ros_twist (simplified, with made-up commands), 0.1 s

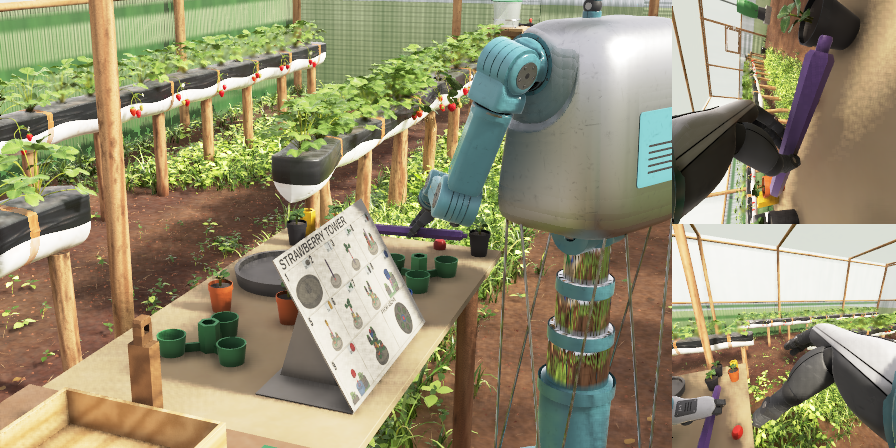R 414 -204 1052, 34 69 -64, 93 -18 31, 96, tips 15 -12 123, 21 106 124, 4 106 125. L 506 52 807, 53 24 -82, -50 86 -7, 21, tips 15 -28 125, 21 -64 126, 4 -64 126. Base. Camera -1128 1547 1520, 76 -58 -30, -60 -80 0

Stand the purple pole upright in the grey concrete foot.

right_twist: {linear: {x: 0.000, y: 0.000, z: 0.000}, angular: {x: 0.00, y: 0.00, z: 0.00}}
right_gripper: {position: 0.096}
right_thumb: {thumb_x: 0.000, thumb_y: 0.000, thumb_z: 0.000}
right_index: {index_x: 0.000, index_y: 0.000, index_z: 0.000}
right_middle: {middle_x: 0.000, middle_y: 0.000, middle_z: 0.000}
left_twist: {linear: {x: 0.003, y: 0.001, z: 0.069}, angular: {x: 0.00, y: 0.00, z: 0.00}}
left_gripper: {position: 0.006}
left_thumb: {thumb_x: 0.004, thumb_y: -0.014, thumb_z: -0.005}
left_index: {index_x: 0.006, index_y: 0.014, index_z: -0.006}
left_middle: {middle_x: 0.000, middle_y: 0.000, middle_z: 0.000}
cmd_vel: {linear: {x: 0.000, y: 0.000}, angular: {z: 0.00}}
